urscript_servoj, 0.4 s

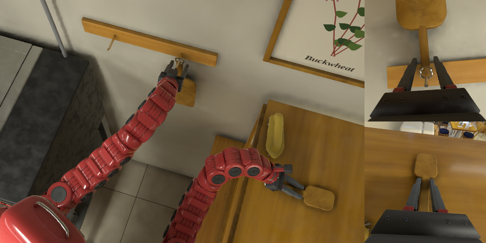R joints 53 24 -24 17 -73 -36 -147, 551 -640 1389, 0 -81 -59, -100 0 0, 23. L joints -21 33 -8 7 -30 -25 30, 852 -125 1461, 87 0 -50, 0 100 0, 44. Torso joints 886. Camera 65 -344 2834, 39 10 -92, 29 -96 2
servoj([0.9250, 0.4270, -0.4225, 0.3007, -1.2698, -0.6230, -2.5736]) # right
rq_move(182) # right
servoj([-0.3583, 0.5808, -0.1314, 0.1169, -0.5261, -0.4342, 0.5315]) # left
rq_move(113) # left
set_torso([0.886])

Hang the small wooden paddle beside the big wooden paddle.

servoj([0.9133, 0.4918, -0.3716, 0.2902, -0.8978, -0.6349, -2.3701]) # right
rq_move(255) # right
servoj([-0.2524, 0.4794, -0.2218, 0.3040, -0.5652, -0.5702, 0.2413]) # left
rq_move(101) # left
